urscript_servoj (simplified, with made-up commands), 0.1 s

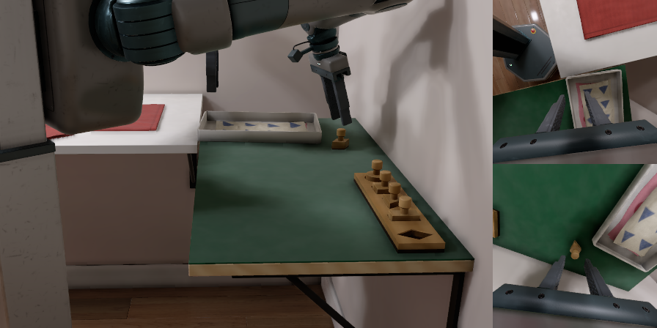R joints 102 25 -111 98 -99 74 -83, 681 -125 83, 27 -11 -96, 37 93 -1, 48. L joints 99 37 -92 126 -83 89 -133, 473 137 147, 0 0 -100, 67 74 0, 48. Torso joints 623. Base. Camera -432 -1085 466, 60 72 -33, 77 -64 1
right: servoj([1.7747, 0.4298, -1.9382, 1.7154, -1.7365, 1.2974, -1.4434])
right: rq_move(160)
left: servoj([1.7225, 0.6462, -1.6041, 2.1996, -1.4441, 1.5508, -2.3269])
left: rq_move(160)
set_torso([0.623])
set_base([0.000, 0.000, 0.0000])

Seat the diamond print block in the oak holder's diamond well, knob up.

right: servoj([1.7723, 0.4248, -1.9364, 1.7102, -1.7423, 1.2925, -1.4422])
set_base([0.000, 0.000, 0.0003])
